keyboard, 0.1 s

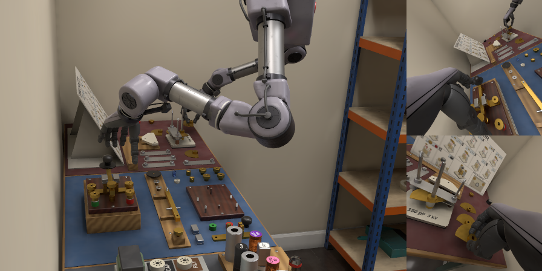R -17 667 2015, -5 100 1, -100 -5 5, 12, tips 15 33 123, 22 60 125, 5 59 125, -12 41 58, -27 38 53. L -181 510 1253, -3 100 5, 50 5 -87, 96, tips 15 12 123, 26 -105 124, 5 -106 125, -16 -106 122, -40 -102 103. Base. Camera 721, 2 34 94, 100 -5 0

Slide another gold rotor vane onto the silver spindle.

R> a2 r20 s9 q2 x11 thumb 0 -1 0 middle 0 2 0
